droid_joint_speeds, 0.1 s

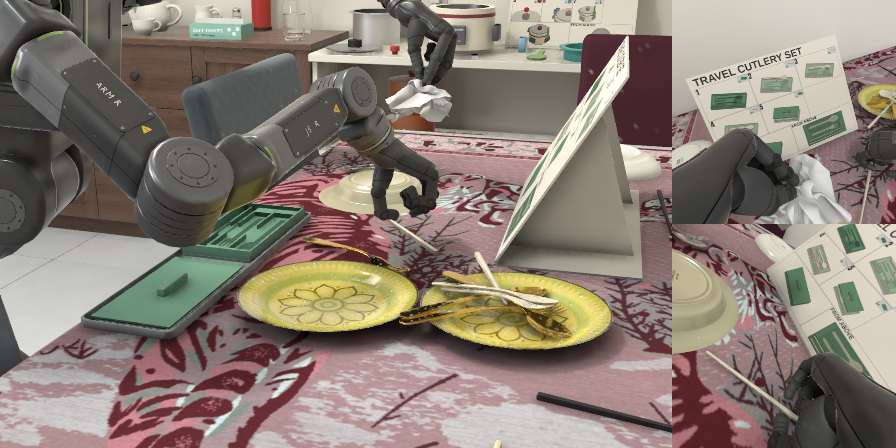R joints 55 26 -58 98 35 -72 33, 538 -52 779, 0 0 -100, 90 43 0, 8, tips 18 31 107, 18 64 108, 6 43 74, -10 40 66, -21 39 60. L joints 105 50 -98 91 102 -45 29, 579 154 954, -13 -40 -91, -95 31 0, 0, tips 15 -41 125, 24 -50 126, 3 -46 125, -10 -43 56, -22 -42 51. Torso joints 227. Base. Camera 479 -1302 1197, -3 95 -32, 100 3 -1

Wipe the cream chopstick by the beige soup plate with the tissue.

[0.00, 0.00, 0.00, 0.00, 0.00, 0.00, 0.00, 0.92, 0.000, 0.000, 0.000, 0.000, 0.000, 0.000, 0.000, 0.000, 0.000, 0.000, 0.000, 0.000, 0.000, 0.000, 0.000, 0.00, 0.00, 0.00, 0.00, 0.00, 0.00, 0.00, 1.00, 0.000, 0.000, 0.000, 0.000, 0.000, 0.000, 0.000, 0.000, 0.000, 0.000, 0.000, 0.000, 0.000, 0.000, 0.000, 0.000, 0.000, 0.000, 0.00]
